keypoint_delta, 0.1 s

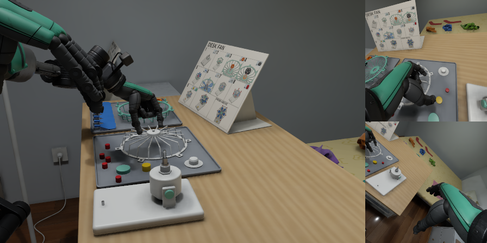R -169 121 387, 0 100 0, 92 0 39, 96, tips 15 -12 123, 21 106 124, 4 106 125, -13 107 122, -28 104 102. L -91 324 852, 27 92 -29, -65 -5 -76, 41, tips 15 -8 125, 15 -86 126, 6 -44 74, -10 -40 66, -21 -39 59. Base. Camera 442, 0 34 94, 100 1 0

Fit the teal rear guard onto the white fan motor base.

R500500500500500500500500500t500500500i500500500r500500500 L493503559489506504495505511t500503500i500498499m500501500l501500501 B500500500
